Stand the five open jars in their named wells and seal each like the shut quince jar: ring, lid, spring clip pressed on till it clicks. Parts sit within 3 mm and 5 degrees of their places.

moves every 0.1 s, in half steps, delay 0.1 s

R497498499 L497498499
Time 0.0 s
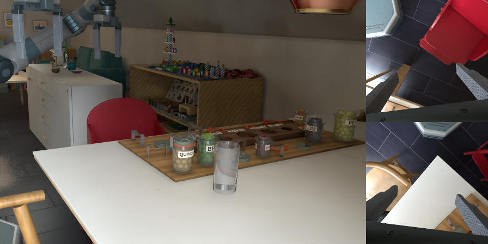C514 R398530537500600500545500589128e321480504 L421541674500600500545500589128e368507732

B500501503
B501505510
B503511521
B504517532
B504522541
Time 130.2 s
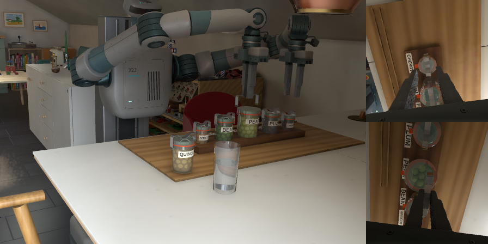C514 R560565596500600499552500415013e477509582 L607568628499600500553500415040e608524709

R515510536
hold
R499500506502500499500
R497498502
hold
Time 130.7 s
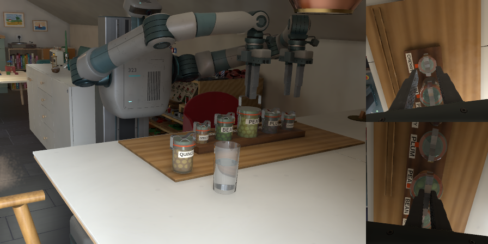C514 R563566601500600500552500415013e479509585 L607568628500600500553500415040e608524709

hold
R497504502
R497514502
R497526502
R497534502
R498534501
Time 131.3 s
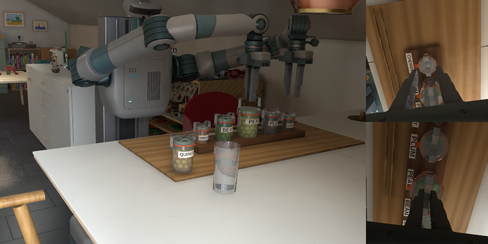C514 R563570601500600500552500415013e479511583 L607568628500600500553500415040e608524709

R497532502
R497530502
R498528501e503512498
R498526501
R498532501
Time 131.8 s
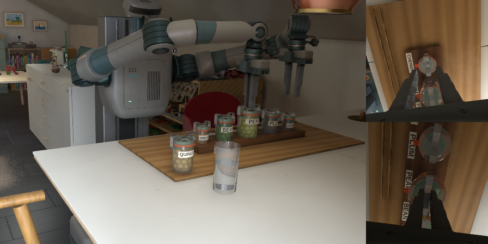C514 R562575601501600501552500414013e479513582 L607567628500600500553500415040e608524709

R498534501
R499530503 L502500499
R499516506
R499502506
R499492503
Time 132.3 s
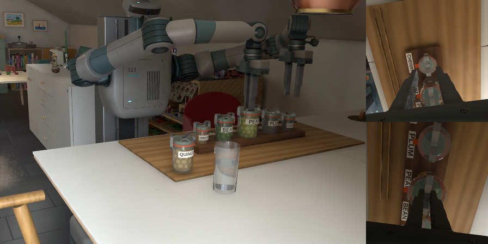C514 R562576601500600500552500414013e479513582 L607568628500600500553500415040e608524709

R499484503
R499482503
hold
hold
hold
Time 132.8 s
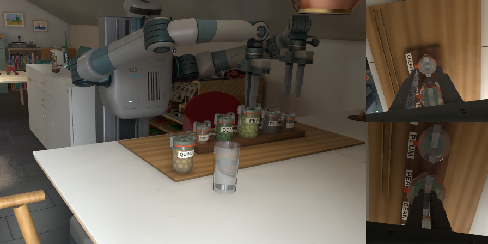C514 R563574601500600500552500415013e479512583 L608568628500600500553500415040e608524709

hold
R494500499
R494506499500500500513 L497498502501500497500
hold
R494502499
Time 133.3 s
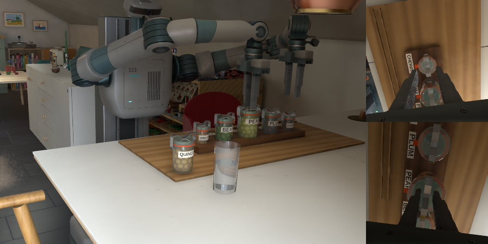C514 R562575601500600500552500415026e479513582 L607568628501600500552500415040e608524709

R497502499 L497498499500500500500
R494498499
R486482497500494500500 L484494499500496500500
R471466493499488498540 L469490497500492500540
R443460484499472498540 L449484496500486500540
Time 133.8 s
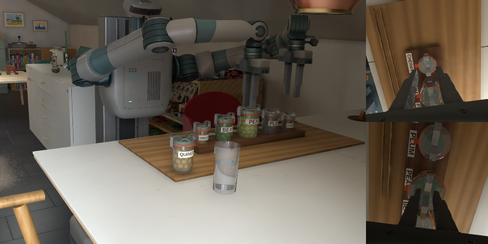C514 R561573600500600500555500416038e477511581 L606567628500600500554500416055e608524709

R411464474500460500540 L435480494500482500540
R383472464500446500534 L419476492500476500520
R365474460501438502500 L407474492500474500500e491472480
R357476458501432502500 L399472492500470500500e489466476
R353476460501432502500 L394470491500470500500e486460469
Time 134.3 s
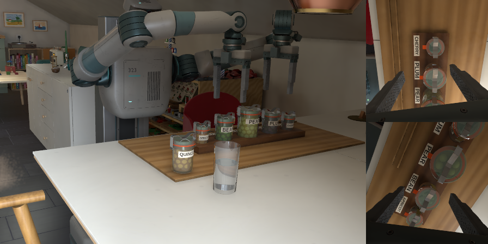C514 R537567592501600500583499444100e456508564 L588563626501600500568499427100e606518705

R352476459501430502500 L392470492498468501500e483460465
R354476458501430502500 L391470490499468503500e481456462
R354478458501430502500 L392470492501468502500
R354478458499432503500e374518451 L392470492501468502500
R353478456499432503500e367510463 L395470492500470500500
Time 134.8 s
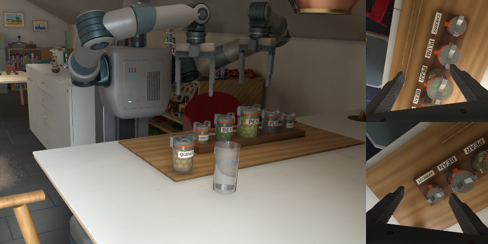C514 R505562583502600500600498494100e428510550 L565556623501600500584499446100e602508697

R354476458499432503500e359498476 L398472493498470501500
R352476459501430504500e359504483 L408474493498474501500
R352476459499430503500e353498495 L418478494501478502500
R354476458501430502500e352508500 L435482494501482502500
R354476458501432502500e348502513 L451486495501486502500
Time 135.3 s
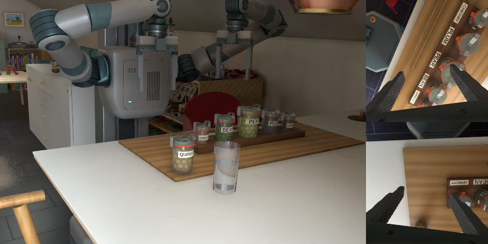C514 R473557573501600500589499545100e395510546 L546551622501600500593499463100e595497689

R354476458499432503500e352506522
R355476459499432503500e356508531 L488496501
R365478462499436503500e367510536 L497498502
R377480466501440502500e382514537
R400482472499452503500e411518530
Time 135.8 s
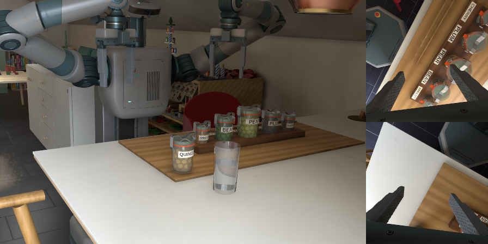C514 R443552564501600500556499583100e363512553 L542550621500600500594500466100e594495687

R422486479499464503500e439522520
R455492487499478503500
hold
R496498501
hold
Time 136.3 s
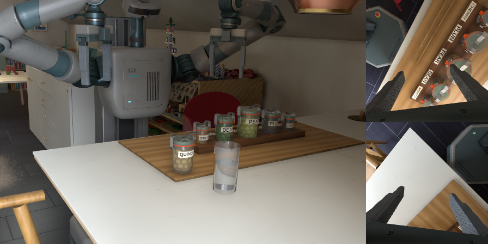C514 R433551560500600500541500591100e354516556 L542550621500600500594500466100e593496687

hold
hold
hold
R502498503 L501500504
hold
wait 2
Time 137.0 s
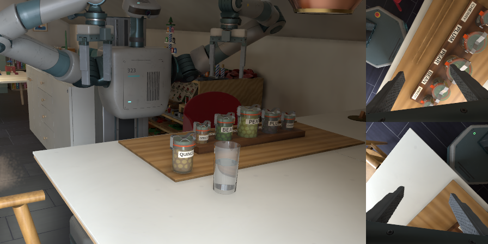C514 R433550561500600500541500591100e355515556 L542550621500600500594500466100e594496687

hold
B496500502
B486500508
B472501516
B458501524
R498494511 L498494511497498499500 B447501530
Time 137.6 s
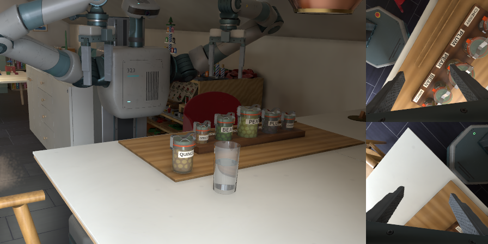C514 R434551567500600501538499592100e355515561 L541551631500600501595500469100e588496703

B441500533
B440500534
B444500533
B451500529
B461500523
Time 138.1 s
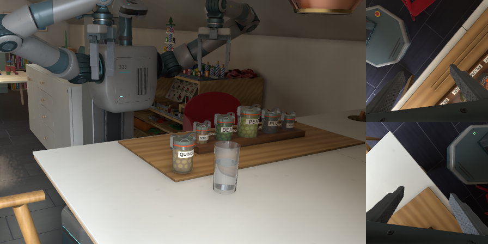C514 R432550594500600500527500596100e356515577 L530550671500600500598500482100e569496747

B474500515
L501500497 B489501507
B497502506
B498504512
B494507522
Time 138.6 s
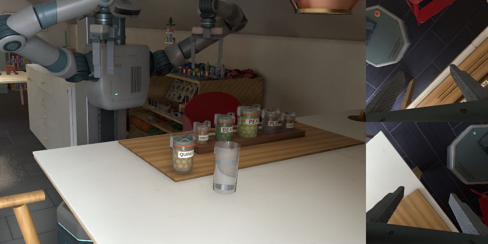C514 R433551601500600500522500598100e358515581 L527551682500600500599500487100e564496759

B490510531
B487513540
B485516548
B483518556
B481520562
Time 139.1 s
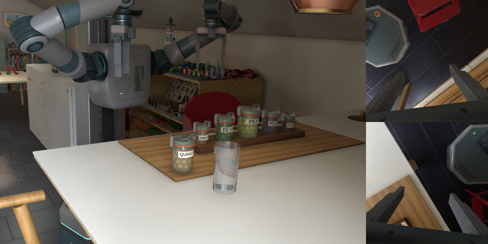C514 R451551614500600500508500600100e383515583 L533550708500600500600500501100e558496793

B479521568
B478523573
B477524578
B476524580
B475525581
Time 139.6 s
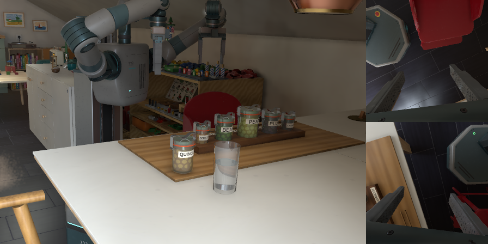C514 R485551648500600500478500597100e425515597 L535551763500600500595500531100e535496847

B475525581
B475525581
B475524579
B477524576
B478522572
